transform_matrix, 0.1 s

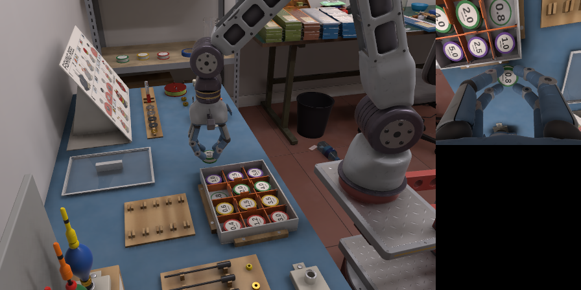R 742 -118 72, 0 -1 -100, 99 -12 0, 14, tips 19 -14 147, 18 16 147, -18 15 147, -18 -18 147. Camera 903 634 583, -20 -82 -54, -97 24 0
matrix: 0.120 0.993 0.003 0.742 0.993 -0.120 -0.007 -0.118 -0.006 0.003 -1.000 0.072; gripper: 0.014; thumb: 0.019 -0.014 0.147; index: 0.018 0.016 0.147; middle: -0.018 0.015 0.147; ring: -0.018 -0.018 0.147

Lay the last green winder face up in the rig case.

matrix: 0.066 0.998 0.003 0.744 0.998 -0.066 -0.002 -0.064 -0.002 0.003 -1.000 0.071; gripper: 0.000; thumb: 0.019 -0.010 0.145; index: 0.018 0.009 0.145; middle: -0.018 0.008 0.144; ring: -0.018 -0.011 0.145
